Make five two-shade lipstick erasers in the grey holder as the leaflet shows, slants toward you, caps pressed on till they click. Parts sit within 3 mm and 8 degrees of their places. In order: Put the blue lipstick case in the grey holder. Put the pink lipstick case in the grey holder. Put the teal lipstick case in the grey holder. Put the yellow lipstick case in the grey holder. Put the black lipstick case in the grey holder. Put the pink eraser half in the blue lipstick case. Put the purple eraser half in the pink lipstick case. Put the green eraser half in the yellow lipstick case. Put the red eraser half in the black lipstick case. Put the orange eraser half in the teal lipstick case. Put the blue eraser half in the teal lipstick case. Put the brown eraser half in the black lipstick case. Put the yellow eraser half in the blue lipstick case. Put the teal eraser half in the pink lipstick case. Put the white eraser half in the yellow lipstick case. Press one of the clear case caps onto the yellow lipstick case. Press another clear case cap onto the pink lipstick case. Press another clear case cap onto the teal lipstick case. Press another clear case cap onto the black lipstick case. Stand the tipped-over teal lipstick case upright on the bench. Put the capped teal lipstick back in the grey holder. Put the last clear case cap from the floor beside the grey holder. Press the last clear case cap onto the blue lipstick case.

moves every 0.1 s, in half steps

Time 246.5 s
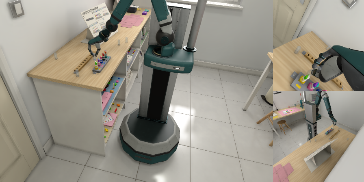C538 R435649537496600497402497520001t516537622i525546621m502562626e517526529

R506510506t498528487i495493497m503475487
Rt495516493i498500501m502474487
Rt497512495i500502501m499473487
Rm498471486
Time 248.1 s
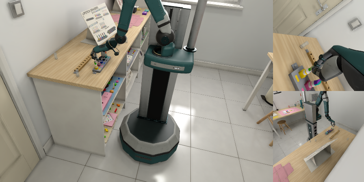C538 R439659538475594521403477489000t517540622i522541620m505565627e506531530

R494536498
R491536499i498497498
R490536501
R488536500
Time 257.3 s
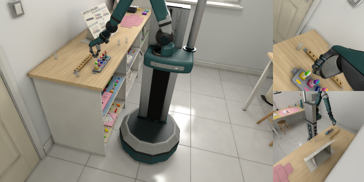C538 R437650538500600500401500515000t515541624i524550625m506550625e516527530

R531452444499486487500
R543462423499480483500
R550474411499476480500
R552480405500474478500
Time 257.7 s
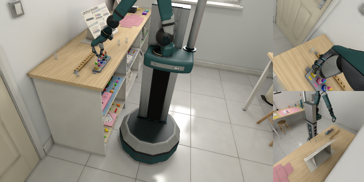C538 R446643522512599501401512500000t515541624i524550625m506550625e528523525

R552482401500474478500
R553482399500472478500
R552484401502470478500
R551484402502470478500
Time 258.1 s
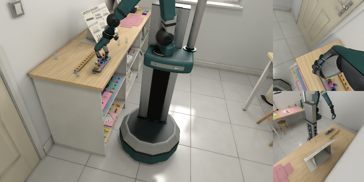C538 R458639503527596506406527480000t515541624i524550625m506550625e534521523

R551484402503470481500
R549484406504470483500
R548486412505472484500
R537490428504478486500
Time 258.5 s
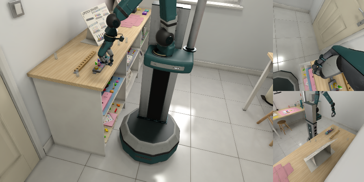C538 R468635487535592516416539462000t515541624i524550625m506550625e536521520

R526494448504486491500
R515496469502492494500
hold
hold
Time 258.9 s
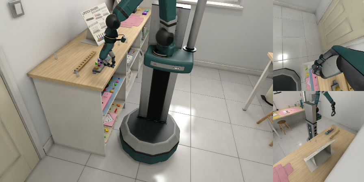C538 R470635482538591519419542459000t515541624i524550625m506550625e535522519

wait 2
R501500498
R501500498
R499500497
R499500497
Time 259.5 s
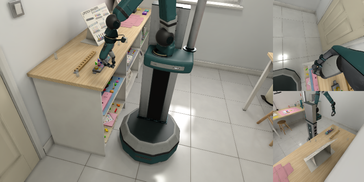C538 R470635481538591519419542459000t515541624i524550625m506550625e535522519

hold
hold
R512500482500494500500
R526500460500484500500
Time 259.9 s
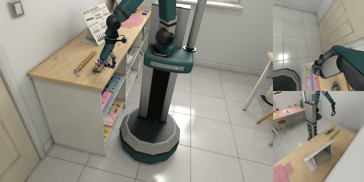C538 R472635479537591520421542456000t515541624i524550625m506550625e535522518

R547500431500472500500
R570500407500464500500
R591500397500458500500
R605500396500456500500
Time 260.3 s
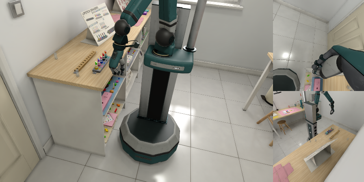C538 R484635463531591529433542439000t515541624i524550625m506550625e537522516

R618500402500454500500
R625500409498454499500
R635500420498454499500
R642500432498454499500
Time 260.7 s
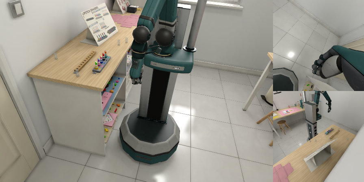C538 R511635444518591539461542418000t515541624i524550625m506550625e540522513

R647500445498454499500
R651500457498454499500
R647500471498456499500
R640500483500460500500
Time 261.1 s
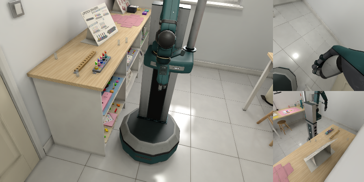C538 R539635437504591542490542410000t515541624i524550625m506550625e545522511

R611500493500470500500
R578500498498480499500
R545498500498490499500
hold
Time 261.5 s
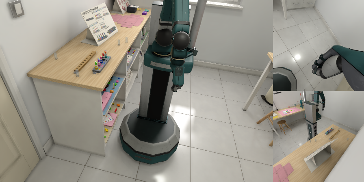C538 R552635436499591542503542409000t515541624i524550625m506550625e547522511

hold
hold
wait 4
R499500502
hold
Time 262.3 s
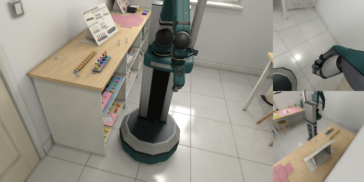C538 R553635437499591542502542409000t515541624i524550625m506550625e547522511

hold
R500500500
R512500500500496500500
R531500501500490500500
R557500504500482500500
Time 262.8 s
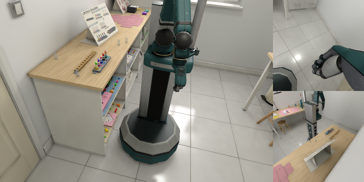C538 R556635437497591542505542409000t515541624i524550625m506550625e548522511

R590500508500472500500
R615500517500464500500
R630500527498460499500
R634500539498460499500
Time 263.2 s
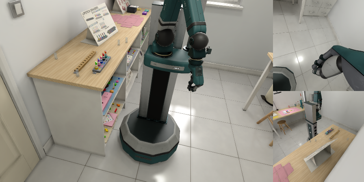C538 R576635440487591539527542413000t515541624i524550625m506550625e551522511

R634498551498458499500
R632498561498458499500
R627500573498460499500
R622500584499460497500
